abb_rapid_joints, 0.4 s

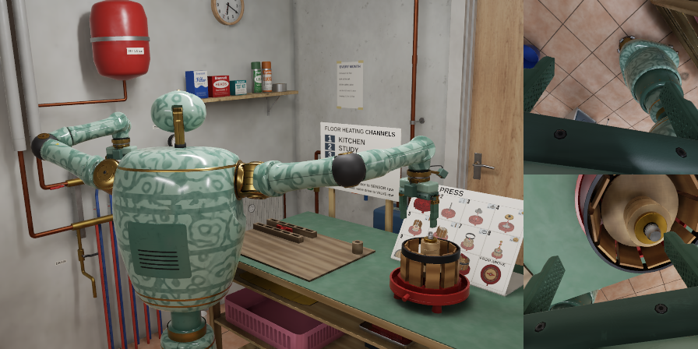R joints 72 122 -70 84 -114 111 -27, 141 -714 236, 0 -1 -100, -70 -71 1, 104. L joints 155 73 -132 117 152 -121 81, 361 376 295, 0 0 -100, 0 -100 0, 110. Torso joints 387. Base. Camera -1399 -614 714, 95 23 -21, 23 -97 -3
T_ROB_R: MoveAbsJ [71.7,122.0,-70.1,84.0,-114.3,110.5,-27.0], vmax, fine, tool0;
T_ROB_R: g_MoveTo 104.3;
T_ROB_L: MoveAbsJ [154.5,73.1,-131.7,116.8,152.4,-121.3,80.9], vmax, fine, tool0;
T_ROB_L: g_MoveTo 110.0;
Set_torso [386.8];
Set_base [0.0,0.0,0.0];

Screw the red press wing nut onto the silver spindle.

T_ROB_R: MoveAbsJ [76.6,117.4,-70.3,99.8,-117.8,111.5,-9.9], vmax, fine, tool0;
T_ROB_L: MoveAbsJ [154.5,73.1,-131.6,116.8,152.4,-121.3,80.8], vmax, fine, tool0;
Set_base [-0.1,0.1,0.0];
